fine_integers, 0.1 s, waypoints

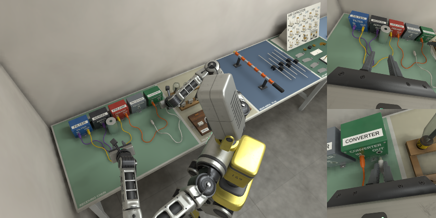R 505 -236 47, 56 -32 -77, -49 -87 0, 12. L 501 209 174, 68 -45 -58, -56 -83 0, 37. Base. Camera 39 552 1156, 31 -53 -79, -86 -51 1
50493,-23581,4706,27052,-7100,9823,1248,50105,20918,17437,24649,-7545,12729,3750,0,0,0

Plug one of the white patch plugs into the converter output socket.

50937,-23897,4473,27106,-7112,9840,24,50050,20997,17454,24648,-7545,12732,3750,-1,0,-4
